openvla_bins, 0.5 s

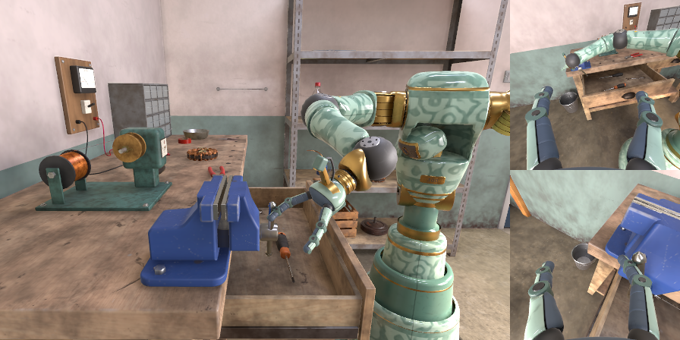R 46 79 421, -80 56 -22, -50 -41 76, 69, tips 0 -50 96, 0 30 101. L 524 -126 495, -97 16 18, 17 -10 98, 83, tips 0 50 96, 0 -49 97. Camera 1162, 0 -96 -27

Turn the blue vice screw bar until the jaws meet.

125 137 200 128 128 128 255 128 128 128 128 141 123 127 127 129 128 129 128 255 128 128 128 128 128 128
